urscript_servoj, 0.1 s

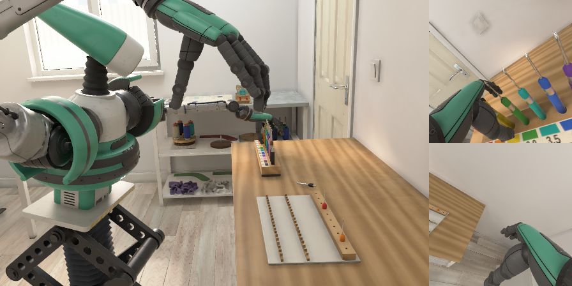R joints 8 121 31 90 114 -79 16, 482 -387 434, 0 0 -100, 100 0 0, 96, tips 15 -12 123, 21 106 124, 4 106 125, -13 107 122, -28 104 102. L joints 141 114 -128 84 79 -32 -5, 447 707 79, 32 13 -94, -87 -35 -35, 79, tips 15 0 124, 23 -93 126, 6 -94 125, -10 -40 66, -21 -39 60. Torso joints 201. Base. Camera 603 -880 522, -24 93 -28, 97 24 -5
servoj([0.1450, 2.1111, 0.5443, 1.5687, 1.9915, -1.3781, 0.2714]) # right
rq_move(0) # right
set_thumb([0.015, -0.012, 0.123]) # right
set_index([0.021, 0.106, 0.124]) # right
set_middle([0.004, 0.106, 0.125]) # right
set_ring([-0.013, 0.107, 0.122]) # right
set_little([-0.028, 0.104, 0.102]) # right
servoj([2.4694, 1.9810, -2.2358, 1.4598, 1.3752, -0.5558, -0.0787]) # left
rq_move(46) # left
set_thumb([0.015, 0.000, 0.124]) # left
set_index([0.023, -0.093, 0.126]) # left
set_middle([0.006, -0.094, 0.125]) # left
set_ring([-0.010, -0.040, 0.066]) # left
set_little([-0.021, -0.039, 0.060]) # left
set_torso([0.201])
set_base([0.000, 0.000, 0.0000])

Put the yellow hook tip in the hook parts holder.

servoj([2.4746, 2.0186, -2.2422, 1.4899, 1.3598, -0.4803, -0.0851]) # left
set_middle([0.007, -0.094, 0.125]) # left
set_base([0.000, 0.000, 0.0001])
